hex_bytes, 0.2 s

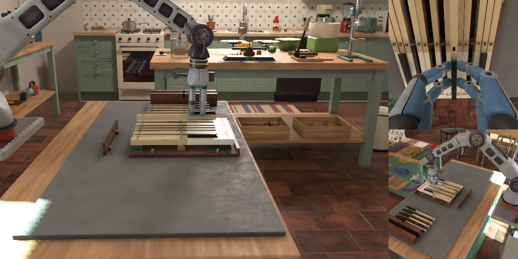R 12 354 1292, -2 100 0, -5 0 100, 5, tips 18 -8 147, 18 12 147, -18 12 146, -18 -9 146. Base. Camera 1286, 0 31 95, 100 -1 0

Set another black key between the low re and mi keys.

8195C881B7F98107F1FFF800800800800800800800800800800800800800800800
